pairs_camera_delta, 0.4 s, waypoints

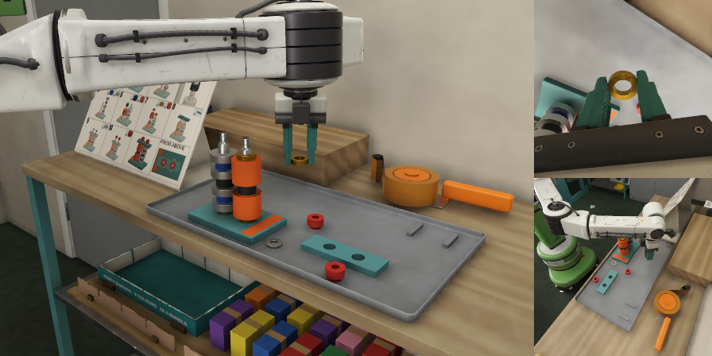R 64 -42 1004, 1 93 37, 100 0 -1, 34. Camera 432, 0 -93 -37

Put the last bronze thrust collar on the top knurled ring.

position x=-70 y=-56 z=-63 rotation rx=-0.3 ry=-29.2 rz=-11.0 grip=-10
